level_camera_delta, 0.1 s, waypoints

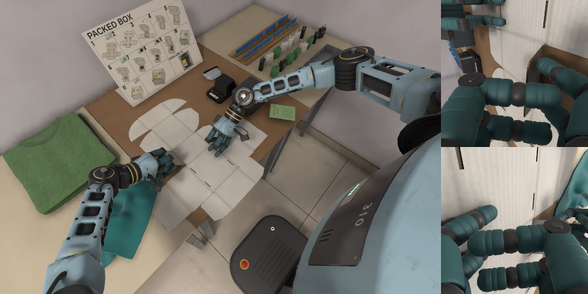R -50 622 348, -55 62 -56, -43 -78 -45, 0, tips 18 -24 131, 19 -21 85, -19 -21 85, -19 -25 130. L -175 591 307, 58 55 60, -38 84 -39, 0, tips 18 30 131, 19 21 84, -19 21 84, -19 25 131. Base. Camera 654, -2 86 51, 100 2 0

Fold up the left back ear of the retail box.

R499504499500502500505t500479501i500500500m500500500r500485501 L520490530500500500500t500500500i500500500m500500500r500499500 B500500500
